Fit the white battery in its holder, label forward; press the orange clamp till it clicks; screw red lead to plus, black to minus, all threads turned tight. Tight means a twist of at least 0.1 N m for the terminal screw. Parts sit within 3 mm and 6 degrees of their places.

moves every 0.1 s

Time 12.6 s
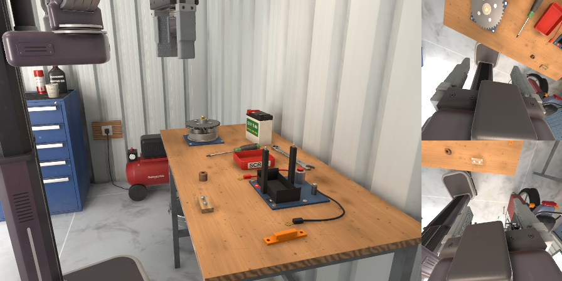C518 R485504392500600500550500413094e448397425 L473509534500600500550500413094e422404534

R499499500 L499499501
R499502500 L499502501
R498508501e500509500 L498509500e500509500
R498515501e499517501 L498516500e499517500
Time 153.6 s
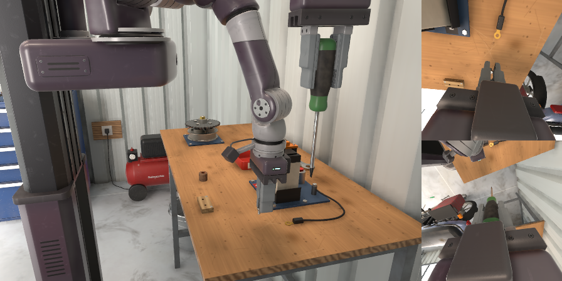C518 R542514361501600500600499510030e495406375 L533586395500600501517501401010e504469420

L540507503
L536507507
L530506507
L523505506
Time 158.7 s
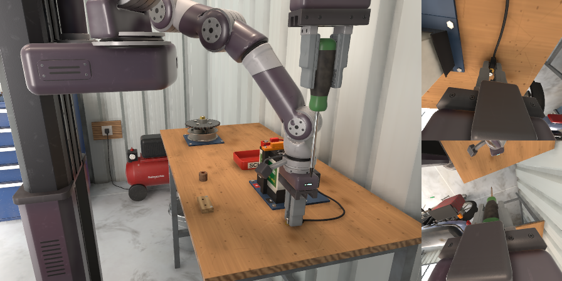C518 R542514361500600500600499510030e494407375 L548596398500600500517500401015e507491428

hold
L498499501500500500497
L498499501500500500496
hold
L499499501500500500497
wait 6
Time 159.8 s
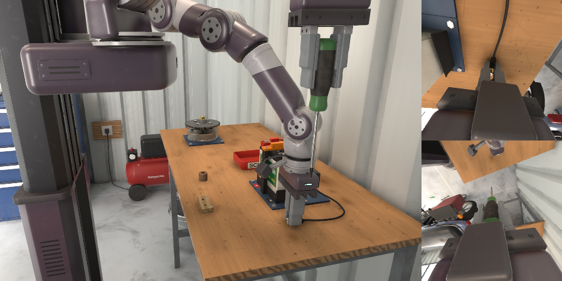C518 R542514361501600500600499510030e494407375 L548596398499600500517500401011e507491428

L499495501
L499491501
L499487500
L499484500500500500496
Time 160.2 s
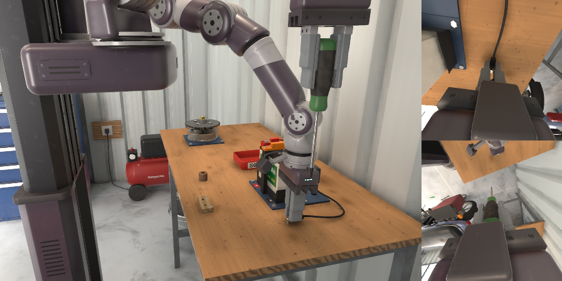C518 R542514361500600500600500510030e494407375 L548592398500600500517500401011e508487428

L499475500
L499466501
L499459501500500500500
L499456501
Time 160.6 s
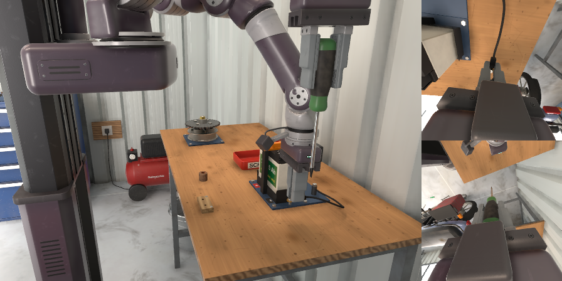C518 R542514361500600500600500510030e494407375 L548579398500600500517500401011e509473427

L499454501
L498454502
L499457505
L500462511
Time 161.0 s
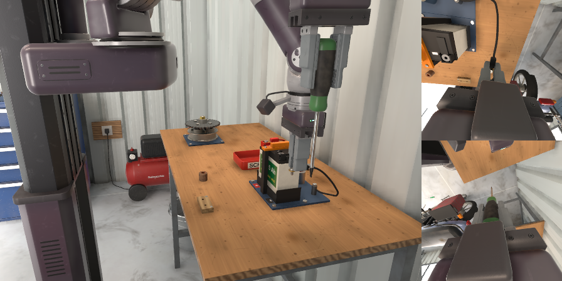C518 R542514361500600500600500510030e494407375 L548561399500600500517500401011e508456428

L500473520500498500500
L500485528500497500500
L501495533
L501499533501498501500
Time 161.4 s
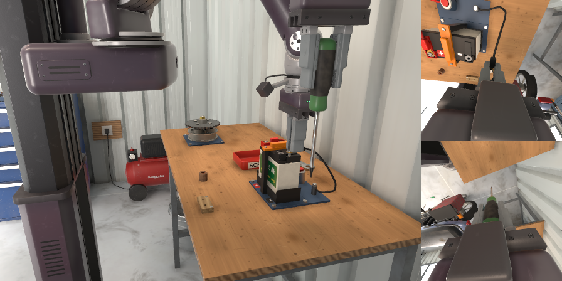C518 R542514362500600500600499510030e494407375 L549556411500600499520499402011e509446434

L501501532501497500500
L500501530500497500500
L500501526500498500500
L500500521
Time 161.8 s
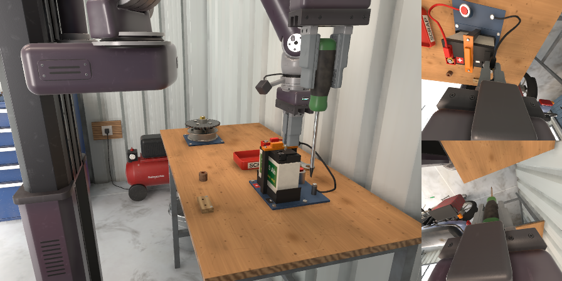C518 R542514361500600500600499510030e494407375 L550557422500600499523500403011e512444441

L499500512501499500500
hold
hold
hold
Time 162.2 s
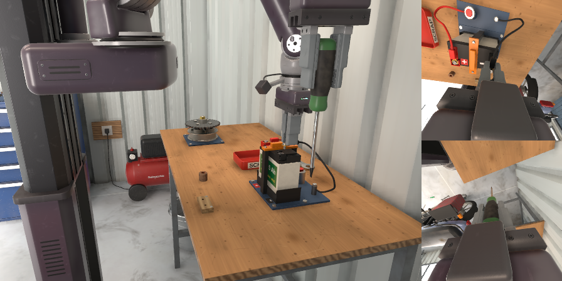C518 R542514361500600500600499510030e494407375 L550557424499600500524500403011e512444442

L499499501
hold
hold
hold
L495503499500500499500
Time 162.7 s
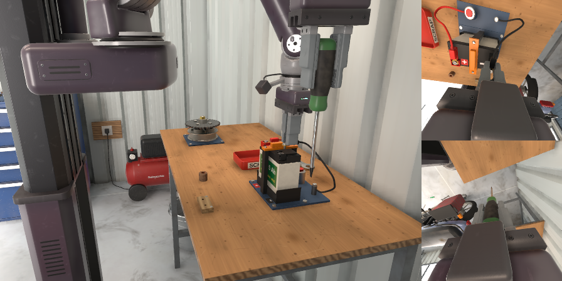C518 R542514361500600500600499510030e494407375 L550557424500600500524500403011e512444442

L492507497
L494507498
L498505500
L500505501
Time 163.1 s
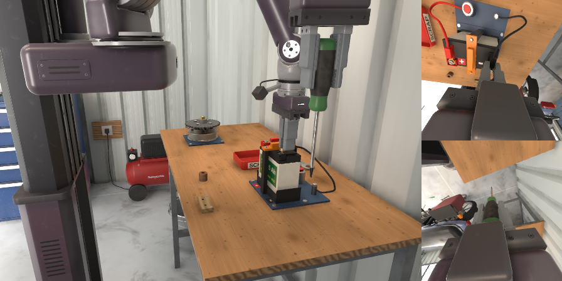C518 R542514361501600500600499510030e494407375 L548560423500600500524500403011e512445441

L500505501
L499504501
L499503500
L498502500
